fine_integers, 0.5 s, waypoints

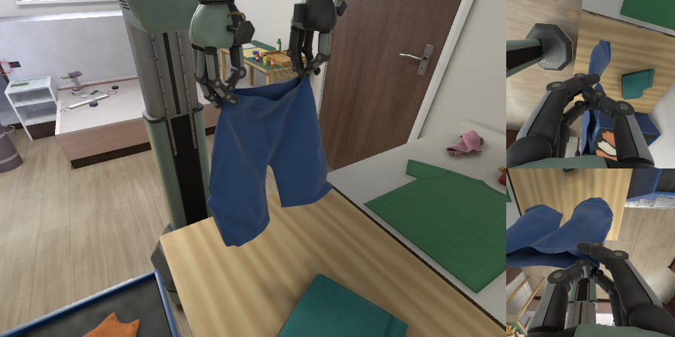R 491 -117 406, 1 0 -100, -1 -100 0, 0, tips 0 2 142, 23 -10 141, 0 14 150, -23 -9 141. L 488 107 410, 1 0 -100, 100 -1 1, 0, tips 0 -4 140, 23 4 141, 0 -17 149, -23 4 142. Base. Camera 910 -364 594, -65 48 -59, 60 80 0
49064,-11668,40646,-31390,147,-178,0,0,236,14163,2303,-984,14139,0,1447,15045,-2303,-852,14106,48850,10732,40988,22211,22093,110,0,0,-351,13991,2303,393,14143,0,-1736,14943,-2303,380,14172,0,0,0

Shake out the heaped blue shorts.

49168,-11731,40657,-31398,150,-170,0,0,1605,13267,2303,-998,14136,0,-917,14048,-2303,-923,14053,48912,10624,41001,22212,22098,105,0,0,-1365,13370,2303,311,14133,0,564,14036,-2303,374,14178,4,-23,0
